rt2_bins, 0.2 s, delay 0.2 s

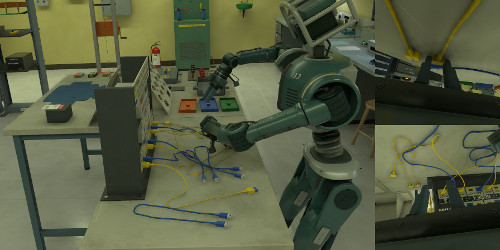R 419 -370 1057, 56 14 -82, -26 97 -1, 35. L 326 -229 877, -45 -55 -70, 76 -65 1, 24. Base. Camera 481 1387 1615, 2 -93 -37, -100 0 -3

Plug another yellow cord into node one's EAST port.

0 128 128 128 128 128 128 174 128 128 134 128 128 128 255 128 128 128
